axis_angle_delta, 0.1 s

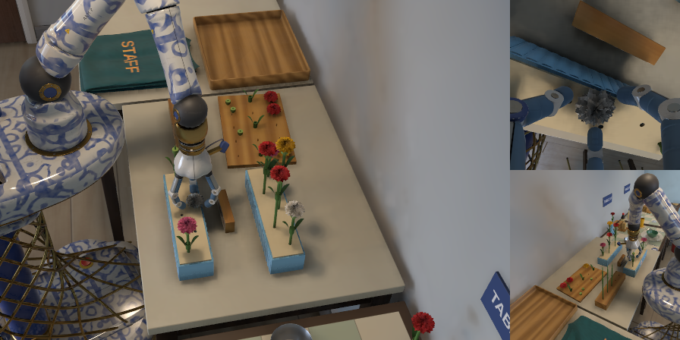R 276 -293 83, -5 -12 -99, -40 -91 13, 53, tips 0 -34 147, 30 17 147, -29 17 146. Base. Camera -184 -1195 1225, 40 57 -72, 84 -54 4

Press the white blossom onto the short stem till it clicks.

position: 0.1 0.1 1.0; gripper: 5.3; thumb: 0.0 0.0 0.0; index: 0.0 0.0 0.0; middle: 0.0 0.0 0.0
base: 0.0 0.0 0.0
